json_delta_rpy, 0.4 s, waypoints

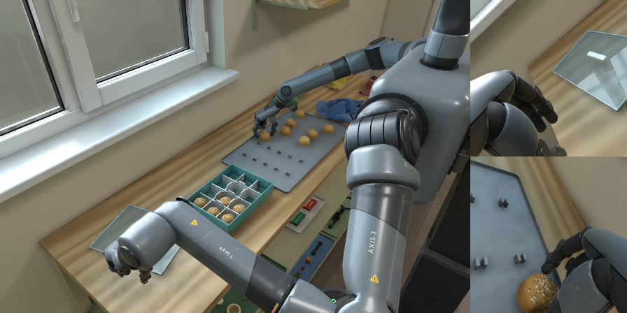R 640 -271 30, 0 -1 -100, 71 71 -1, 31, tips 17 14 124, 26 79 125, 6 44 75, -13 40 66. L 400 540 168, 0 0 -100, -100 0 0, 29, tips 17 -24 123, 26 -70 125, 6 -70 124, -13 -40 67. Base. Camera -57 740 801, 52 -62 -59, -77 -64 -1

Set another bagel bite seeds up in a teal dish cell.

{"right": {"position": {"x": 0.0, "y": -0.3, "z": 0.4}, "grip": 0.30, "thumb": {"thumb_x": 0.0, "thumb_y": 4.0, "thumb_z": 0.0}, "index": {"index_x": 0.0, "index_y": -2.0, "index_z": 0.0}, "middle": {"middle_x": 0.0, "middle_y": 0.1, "middle_z": -0.7}, "ring": {"ring_x": -0.1, "ring_y": 0.1, "ring_z": -0.6}}, "left": {"position": {"x": 0.4, "y": 0.0, "z": 0.4}, "grip": 0.31, "thumb": {"thumb_x": 0.0, "thumb_y": 0.2, "thumb_z": 0.0}, "index": {"index_x": -0.1, "index_y": 0.1, "index_z": -0.7}, "middle": {"middle_x": 0.0, "middle_y": -0.5, "middle_z": 0.3}, "ring": {"ring_x": 0.0, "ring_y": 0.0, "ring_z": 0.2}}, "base": {"forward": 0.0, "left": -0.1, "turn_left": 0.0}}
